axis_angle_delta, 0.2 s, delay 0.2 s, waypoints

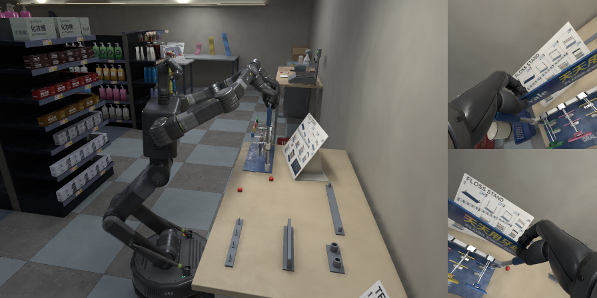R 579 61 371, 8 -2 -100, 96 -26 9, 0, tips 15 38 124, 23 53 125, 7 53 125, -10 43 56, -22 42 51. L 640 288 372, 9 -2 -100, -96 26 -9, 0, tips 15 -39 124, 23 -53 125, 6 -53 125, -10 -43 56, -22 -42 51. Base. Camera 219 -1536 827, 6 91 -40, 100 -6 1

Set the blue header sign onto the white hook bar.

right position: 0.0 0.0 -1.0; rotation: -0.74 -0.65 0.17 0.5; thumb: 0.0 1.2 -0.4; index: -0.2 -0.7 -0.3; middle: -0.1 -0.5 -0.3; ring: 0.1 -0.1 0.0; little: 0.1 0.0 0.1
left position: 0.0 0.1 -1.0; rotation: -0.93 -0.33 0.18 0.1; thumb: 0.0 -1.3 -0.4; index: -0.1 0.5 -0.2; middle: 0.0 0.7 -0.3; ring: 0.0 0.1 0.0; little: 0.0 0.0 0.0
base: 0.0 0.0 0.0
